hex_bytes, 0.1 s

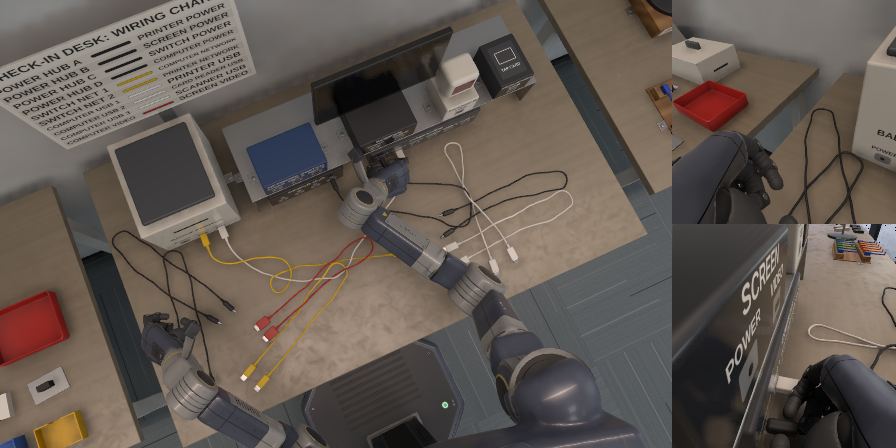R 121 1220 388, -16 84 51, 96 1 28, 7, tips 18 31 107, 18 62 107, 7 44 74, -10 41 66, -22 40 57. L -334 1123 16, 10 88 46, 98 0 -22, 13, tips 17 -27 107, 17 -67 108, 7 -43 74, -10 -40 66, -22 -39 59. Base. Camera 1996, 0 98 19, 100 0 0

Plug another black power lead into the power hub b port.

7FD7FC7F3800800800EC37FE8157F4800800800800800800800800800800800800800800800800800800DC0800800800800800800800800800800800800800800800800800800
